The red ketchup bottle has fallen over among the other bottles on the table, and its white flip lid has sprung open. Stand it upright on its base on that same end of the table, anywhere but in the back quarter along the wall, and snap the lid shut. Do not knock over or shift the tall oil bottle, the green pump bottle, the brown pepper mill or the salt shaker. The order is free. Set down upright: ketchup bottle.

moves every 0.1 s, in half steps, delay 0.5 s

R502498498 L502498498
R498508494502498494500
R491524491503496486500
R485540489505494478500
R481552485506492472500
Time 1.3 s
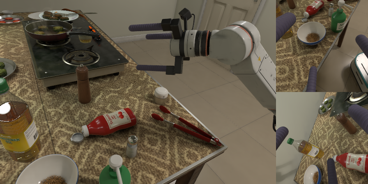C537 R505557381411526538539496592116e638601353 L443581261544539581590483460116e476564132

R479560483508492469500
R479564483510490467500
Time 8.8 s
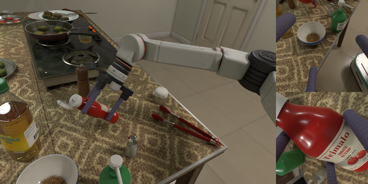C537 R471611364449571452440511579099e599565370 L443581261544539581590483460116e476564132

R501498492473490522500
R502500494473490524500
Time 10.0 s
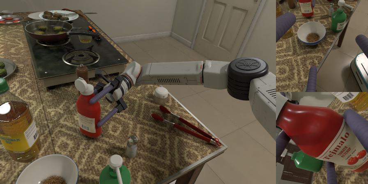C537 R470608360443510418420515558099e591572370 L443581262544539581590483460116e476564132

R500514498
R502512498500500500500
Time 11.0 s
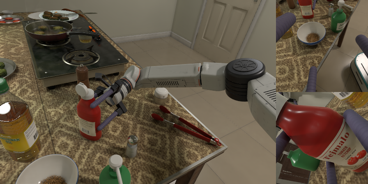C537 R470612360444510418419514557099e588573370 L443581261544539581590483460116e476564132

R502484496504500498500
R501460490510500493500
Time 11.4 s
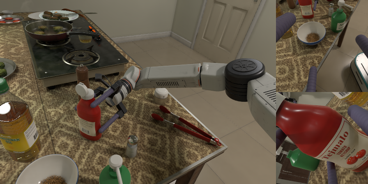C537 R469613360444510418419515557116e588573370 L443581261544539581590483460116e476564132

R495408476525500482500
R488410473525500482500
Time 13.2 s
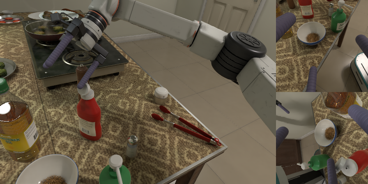C537 R454572358454558433423512563116e574553366 L443581261544539581590483460116e476564132

R502510498
R502504496
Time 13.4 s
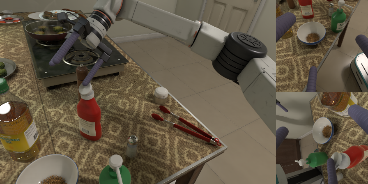C537 R456574362454558433423512563116e574553367 L443581261544539581590483460116e476564132

hold
hold
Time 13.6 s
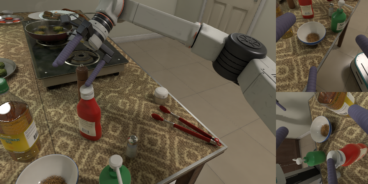C537 R456576363454558433423512563116e575554367 L443581261544539581590483460116e476564132

R504474502
R507444510
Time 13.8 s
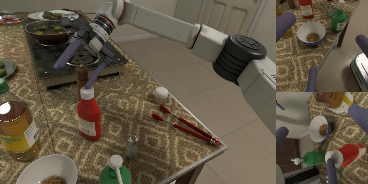C537 R456577363454558433423512563115e575554367 L443581261544539581590483460116e476564132

R518428533
R531430552
R532442556498500502500
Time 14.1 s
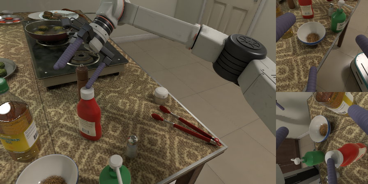C537 R456577363455558433423512563115e575554367 L443581261544539581590483460116e476564132

R527456546
R515476523
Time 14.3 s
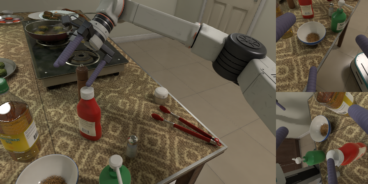C537 R457572365454558433423512563116e574552366 L443581262544539581590483460116e476564132

R506492504500500500500
R502496496
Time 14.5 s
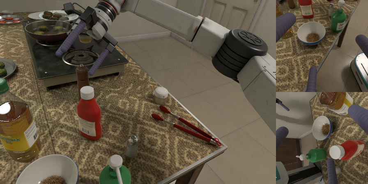C537 R460564371454558433423512563116e572549365 L443581261544539581590483460116e476564132

hold
hold
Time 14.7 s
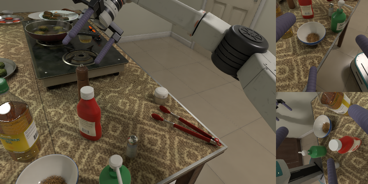C537 R463559377454557432423512563116e570547364 L443581261544539581590483460116e476564132

R502498496
hold
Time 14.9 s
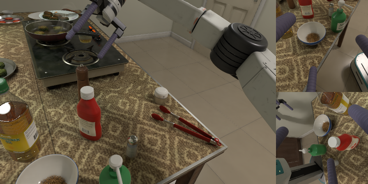C537 R463559378454557432423512563116e570547364 L443581261544539581590483460116e476564132

hold
hold
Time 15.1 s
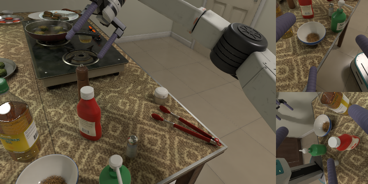C537 R463559378454557432423512563116e570547364 L443581261544539581590483460116e476564132

hold
hold
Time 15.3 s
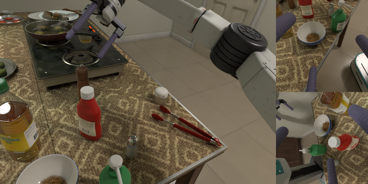C537 R463559378454557432423512563116e570547364 L443581261544539581590483460116e476564132

hold
hold
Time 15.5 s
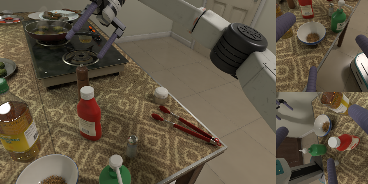C537 R463559378454557432423512563116e570547364 L443581261544539581590483460116e476564132

hold
hold
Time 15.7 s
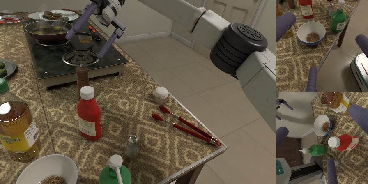C537 R463559378454557432423512563116e570547364 L443581261544539581590483460116e476564132

done
